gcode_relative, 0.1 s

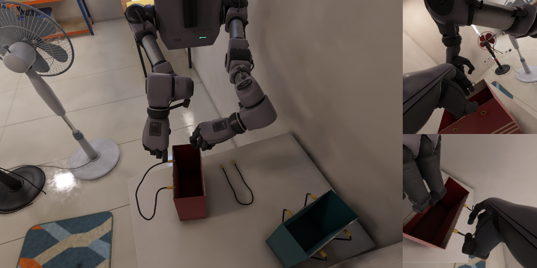R 656 -179 1017, -15 -7 -99, 97 -22 -13, 9, tips 16 29 109, 22 63 110, 5 44 74, -11 40 66, -27 38 59. L 660 -51 1029, -4 -33 -94, 7 94 -33, 22, tips 15 -28 124, 22 -66 125, 5 -65 126, -11 -41 66, -27 -38 59. Base. Camera 1077 -118 1615, -61 10 -78, 18 98 -2

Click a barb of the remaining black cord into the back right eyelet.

T1 G91 G1 X0.0 Y0.0 Z0.0 A0.0 B0.0 C0.0 S9.5
T2 G91 G1 X0.0 Y0.0 Z0.0 A0.0 B0.0 C0.0 S22.0
